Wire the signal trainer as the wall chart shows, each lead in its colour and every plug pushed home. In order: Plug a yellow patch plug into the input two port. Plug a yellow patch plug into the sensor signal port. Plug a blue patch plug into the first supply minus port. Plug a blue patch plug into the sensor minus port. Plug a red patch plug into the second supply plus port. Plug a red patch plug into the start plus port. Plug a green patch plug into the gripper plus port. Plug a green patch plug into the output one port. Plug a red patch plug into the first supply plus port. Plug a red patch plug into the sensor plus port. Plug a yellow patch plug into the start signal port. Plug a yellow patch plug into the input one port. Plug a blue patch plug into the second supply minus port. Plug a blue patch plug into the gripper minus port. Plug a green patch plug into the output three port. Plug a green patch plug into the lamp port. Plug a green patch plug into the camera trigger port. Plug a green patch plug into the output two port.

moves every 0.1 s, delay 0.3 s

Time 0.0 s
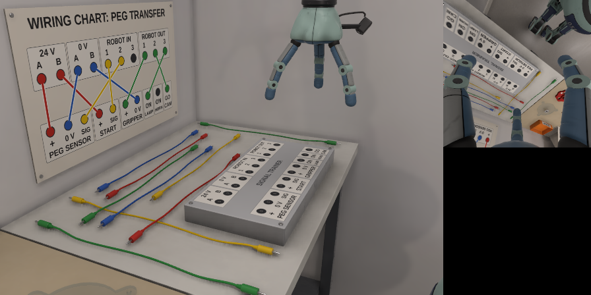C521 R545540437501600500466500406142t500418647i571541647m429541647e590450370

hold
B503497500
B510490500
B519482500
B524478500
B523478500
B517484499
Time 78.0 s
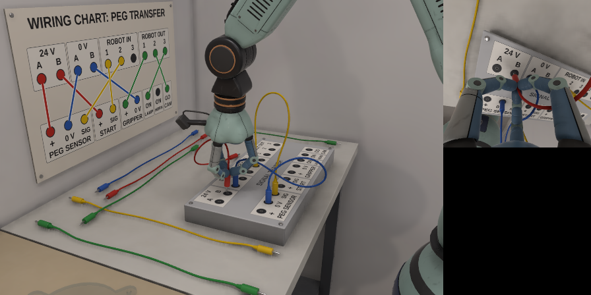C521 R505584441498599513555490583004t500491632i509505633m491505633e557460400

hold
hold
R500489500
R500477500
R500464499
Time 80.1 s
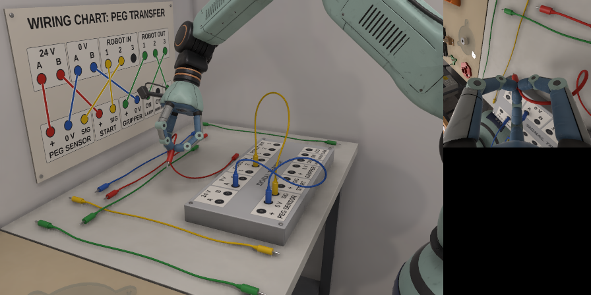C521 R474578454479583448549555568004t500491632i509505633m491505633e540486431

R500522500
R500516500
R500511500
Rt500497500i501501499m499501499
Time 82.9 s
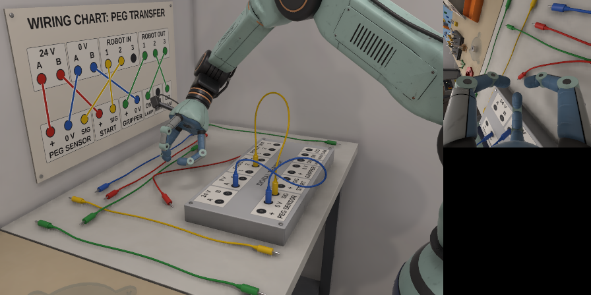C521 R473584459463569438536572559026t500479632i518511633m482511633e541495440

hold
hold
R500489500
R499477500501497500500t500501500i499499500m501499500
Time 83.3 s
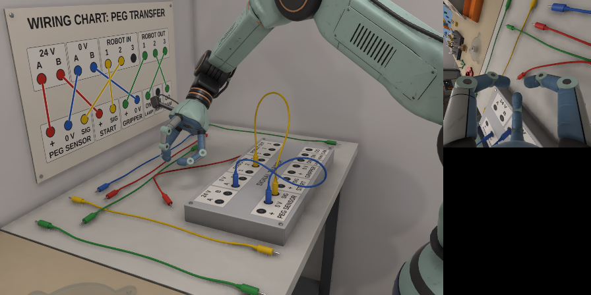C521 R473584459463569438536572559026t500479632i518511633m482511633e541495440

R498462500505487500500
R494454499509476500500
R482459497511469500500t500501500
R473475493512465500500
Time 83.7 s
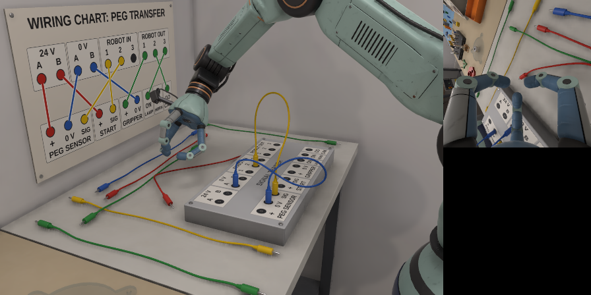C521 R473579460464570438535572561026t500479632i518511633m482511633e542493439

R480512487512464500500t500502499i497498498m504498498
R494546482512465500500t500499500i499500500m501500500
R504558481512466500500t500501500
R507555482511468500500t500500501
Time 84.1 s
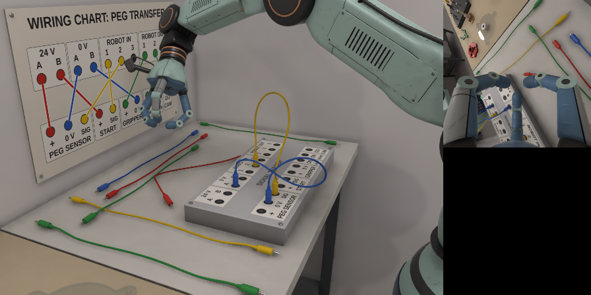C521 R466564458494581442498558581024t500480632i517510633m483510633e531503435

R507545485509474500500
R506534489507482500500
R505524493504491500500
R503516496
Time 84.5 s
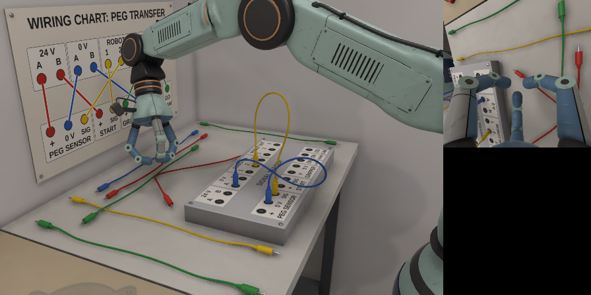C521 R468585451518589457460546579022t500481632i516510632m484510633e524506429

R501509498
R500504498
R500501499
R500500500
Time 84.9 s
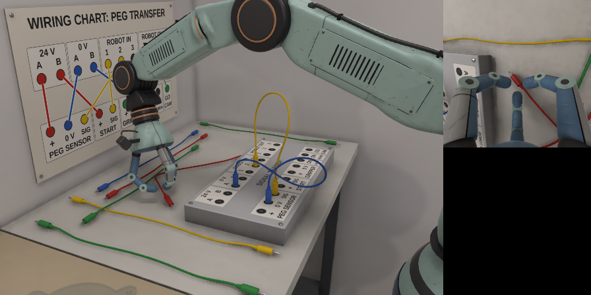C521 R470597448524591466447541574022t500481633i516510632m484510633e522506426

hold
hold
hold
hold
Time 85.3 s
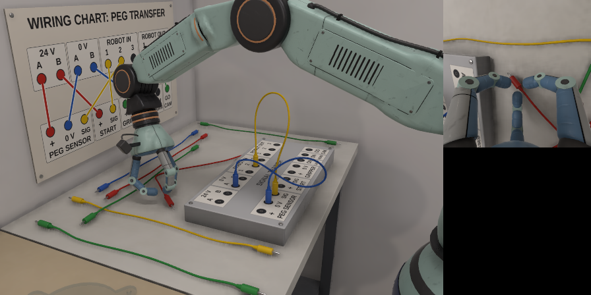C521 R470598448524591466448541575022t500481633i516510632m484510633e522506426

hold
hold
hold
hold
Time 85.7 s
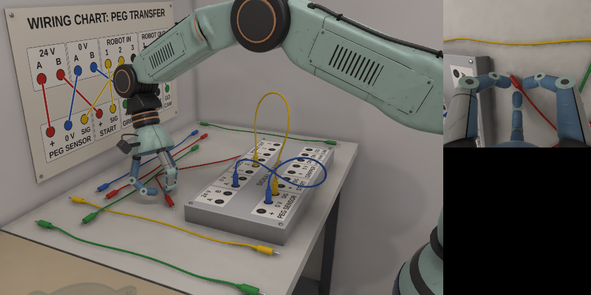C521 R470598448524591466448541575022t500481633i516510632m484510633e522506426

hold
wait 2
R506502499504500502500
R511504497508501504500
R509507497506501503500
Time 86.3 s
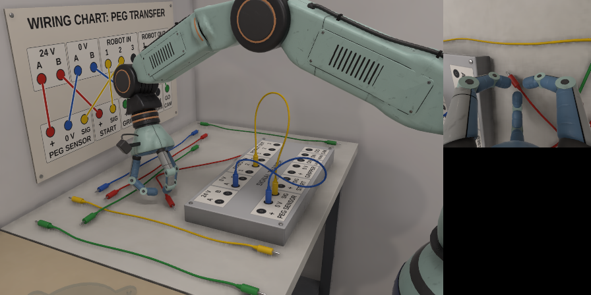C521 R470598448524591466448541575022t500481633i516510632m484510633e522506426

R503511500
R500511501
R500507501
hold
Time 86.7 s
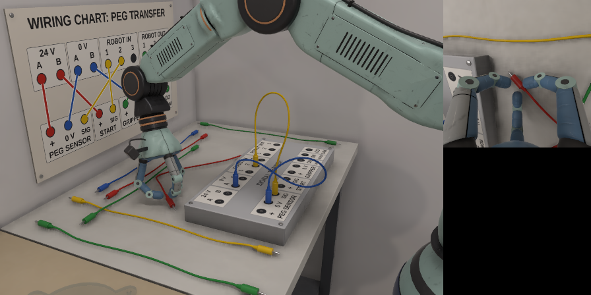C521 R473601447520594473447533578022t500481633i516510632m484510633e524499423

hold
R500500500t500505500i496497500m504497500
hold
Rt500505500i496497500m504497500
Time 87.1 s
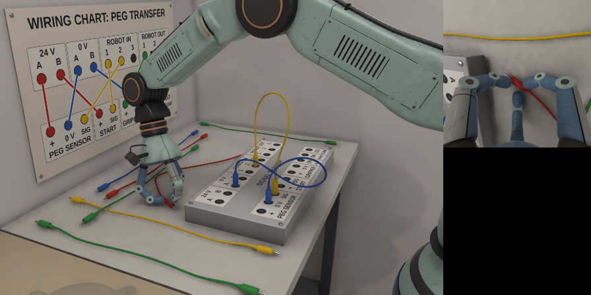C521 R473603447520594473447533578022t500481633i516510632m484510633e524501424

Rt500504500i500500499m505497500
Rt500504500i501501500
R500497500t500501498i495498497m504498497
R499492500t500503496i491495494m507496493
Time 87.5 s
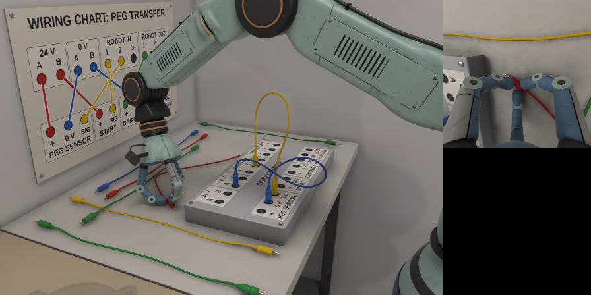C521 R473603447520594473447533578012t500486633i513507633m488507633e524500424

R498486502t500505495i487493492m510495491
R496481505t500504497i488494492
R501505499
Rt500501500m509501495
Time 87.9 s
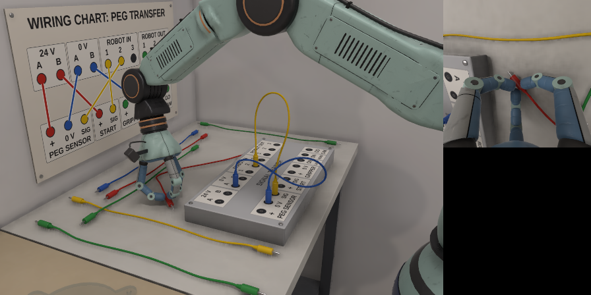C521 R473599448520594473447533578008t500490629i513506632m488502631e524499423

Rt500502500i489493492m510501496
hold
Rt500502500i488493492
Rt500503499i493496496m509499496
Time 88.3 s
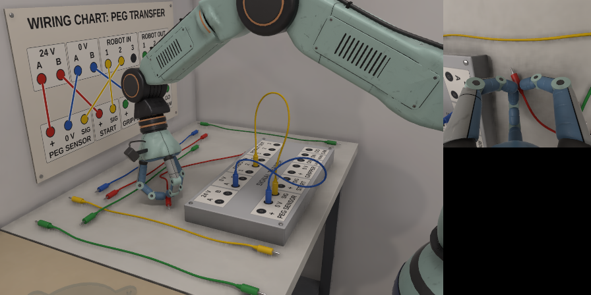C521 R473601447520594473447534578005t500492628i512507632m489499629e524500423

hold
Rt500497504i504502503m499504503
R499496501i504502503
R497479505
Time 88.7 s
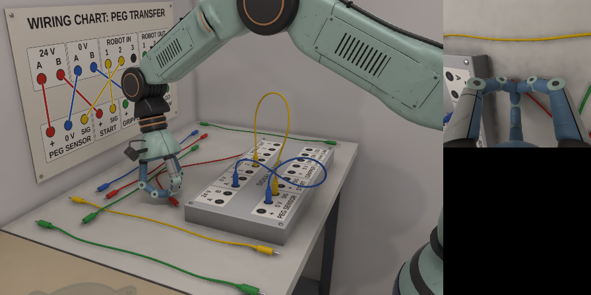C521 R473601447520594473447533578000t500492629i505503629m492501630e524499423

R495467508
R497477505
R499493501
hold
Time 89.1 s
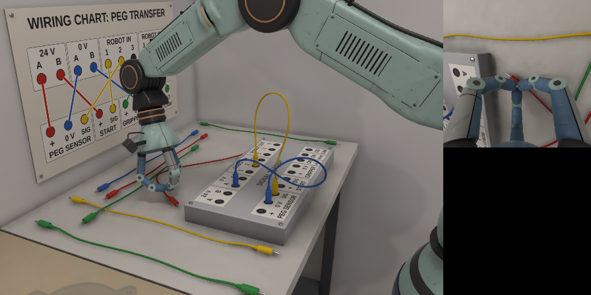C521 R472595449520594473447533578004t500490633i509505632m491505632e525498423

hold
R501498501499500500500t500495500i504502500m496503500
R502498501496500498500t500494500i505503500m495503500
R502508499486501492500t500492500i507504500m493504500
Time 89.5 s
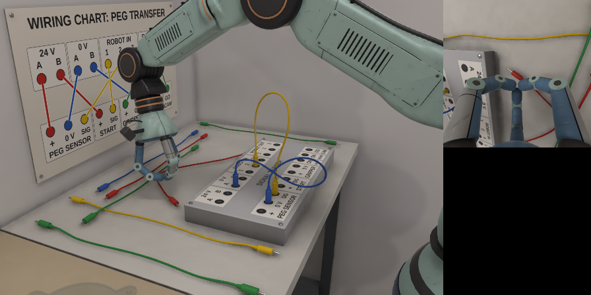C521 R472591450520594473447533578005t500489633i509505632m491505632e526497423

R503520498479503487500t500495500
R503523497485502491500
R503517496494501497500
R503509496
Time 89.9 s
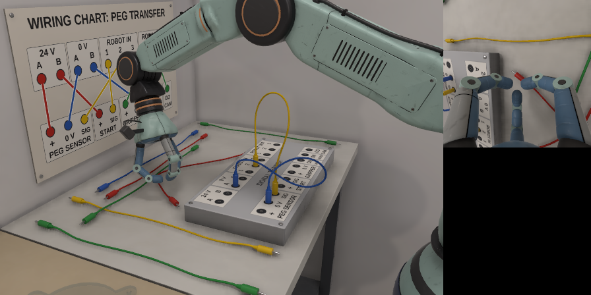C521 R473594449529585457453552571020t500482633i515509632m485509632e522512429

R502505498
hold
hold
hold
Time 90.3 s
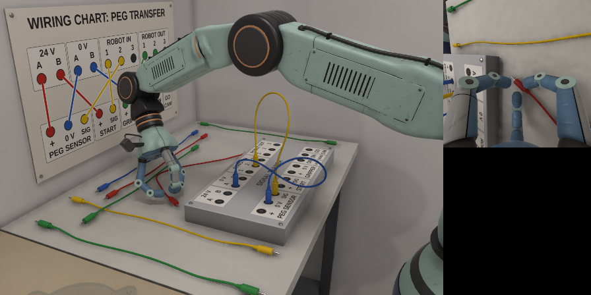C521 R474599447531582452455557569022t500481633i516510632m483509632e521517431

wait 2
R503504503
R505507505500499499500
R504509504
R501510502
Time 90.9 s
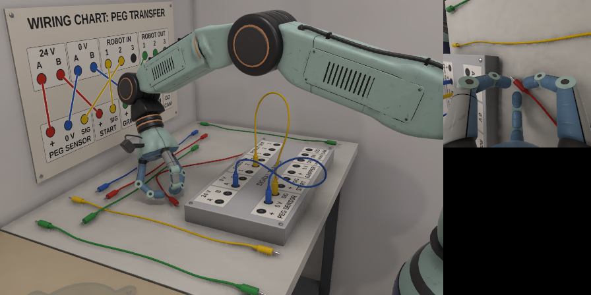C521 R474599447531582452455557569022t500481633i516510633m483509632e521517431

R500509500
R500506500
hold
Rt500506500i496499501m504500501
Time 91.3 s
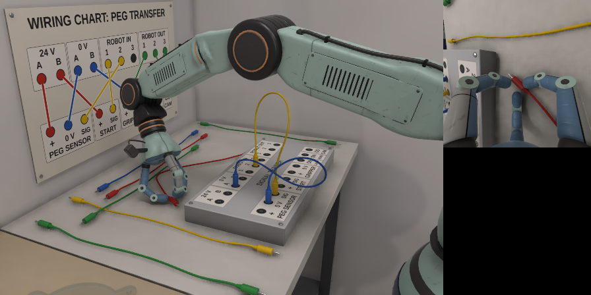C521 R475603449532582452455557568022t500481633i516510633m483509632e521519432

Rm504500501
Rm504500501
Rt500504500i495499500m505499500
Rt500499500i495499500m505499500
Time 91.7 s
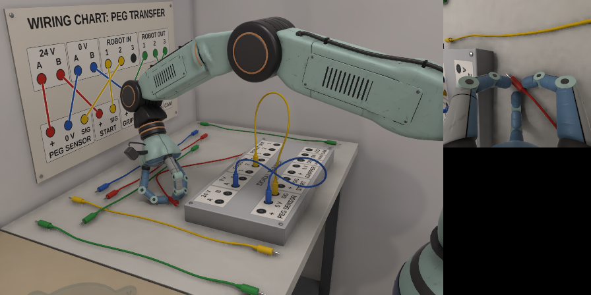C521 R475603449532582453455557569020t500482633i516508632m484507632e521520432

R500499499t500502498i496499497m503499498
R500494500t500503498i496498496m503499497
R498486502t500503498i495498496m504499496
R497481505
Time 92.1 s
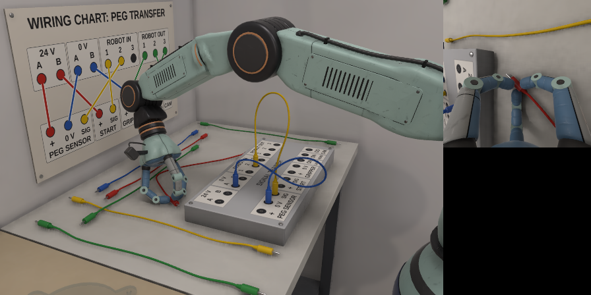C521 R475603449532582453455557569011t500486633i513506633m488506633e521520432

R496478506t500502499i494498496m506498496
R497478505i493498496m507498496
R499486503t500502499i492497495m507498495
Rt500502499m508497495
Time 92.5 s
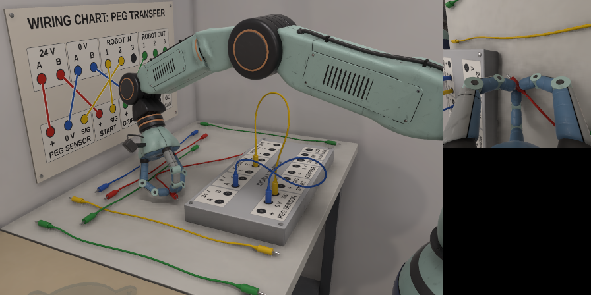C521 R474597450532582452455557569009t500488631i512506632m488505632e521518432

Rt500502499i491497494m509497494
Rt500502499i490497493m510497493
Rt500502499i489496493m511497493
R499499500500501500500
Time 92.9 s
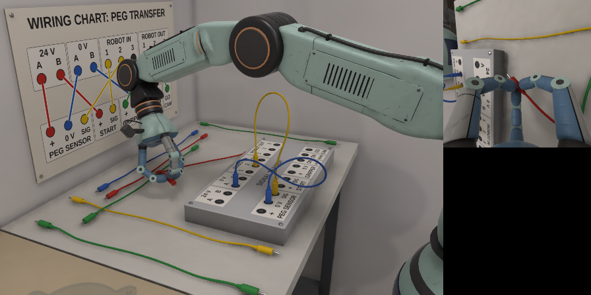C521 R474592451532582452455557569008t500490630i512505632m487505632e521518432

R500493499504504500500t500501500i490497493m510497493
R500486499510507499500
R501483498517512499500i490498493m510498493
R502485498523516499500t500500501m510498494
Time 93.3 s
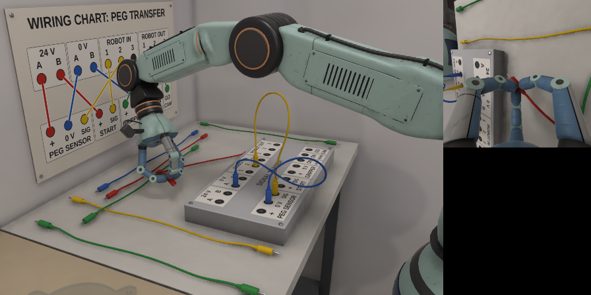C521 R474592451531582452456557570008t500490629i512505632m488505632e522515432

R504485497526518498500
R506486496527518498500
R507489495526518498500m510499494
R508491495526518498500i490499494
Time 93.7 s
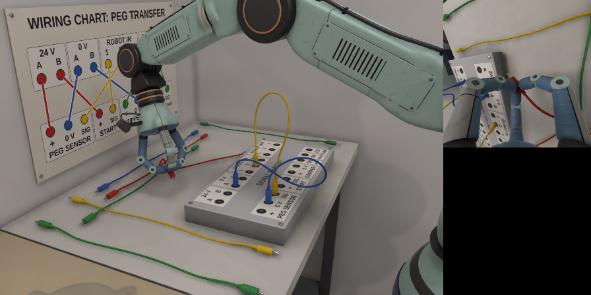C521 R474586451526591468470539587008t500490629i512505632m487505632e525500426

R509492495526518498500
R511493494526518498500
R511496493525518498500i490499493
R511497493526518498500t500499501
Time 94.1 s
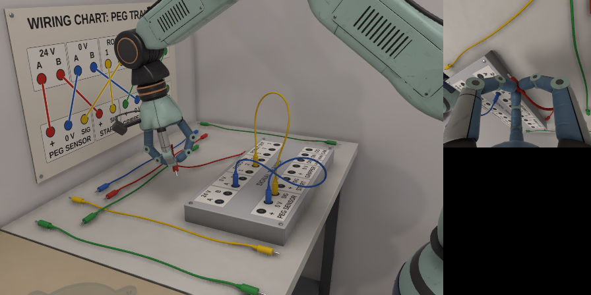C521 R477582450524597499497501600008t500490630i512505632m487505632e531483413

R511498494526518498500
R511499494526518498500i489499493
R512501494526519497500m510499493
R514502493525518498500
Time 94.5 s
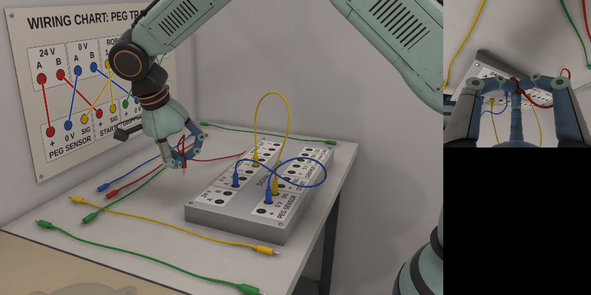C521 R483579448531589533526459587008t500490630i512505632m487505632e532477402

R526502490517512498500
R537503487507505499500
R537506488502502500500
R528509490
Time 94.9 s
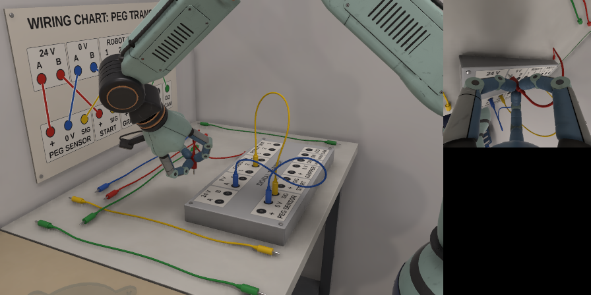C521 R489579446544572553544431557009t500490630i512505632m487505632e529479397

R516512494
R506512498
R501508500
R501504500
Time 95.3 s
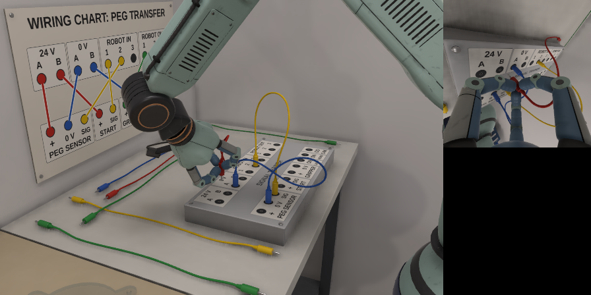C521 R503581442546570555545429553009t500489630i512506632m487505632e533475396

hold
hold
Rt500499501
Rm511500494
